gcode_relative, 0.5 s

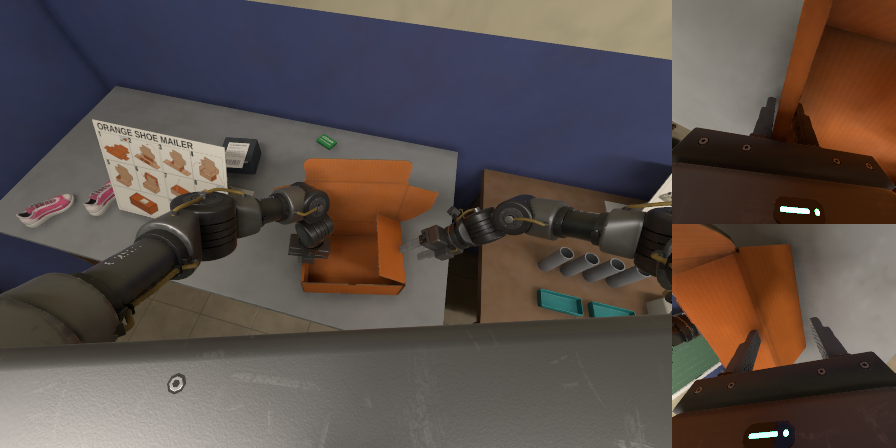R 428 -236 93, 5 62 -78, -6 -78 -62, 70. L 452 74 22, 2 20 -98, -7 -98 -20, 24. Base. Camera 114 -3 843, 49 -2 -87, -5 -100 0

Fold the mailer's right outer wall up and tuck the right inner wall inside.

T1 G91 G1 X3.7 Y45.5 Z2.7 A-4.8 B0.5 C-0.2 S64.0
T2 G91 G1 X0.0 Y0.0 Z0.0 A0.0 B0.0 C0.0 S21.7
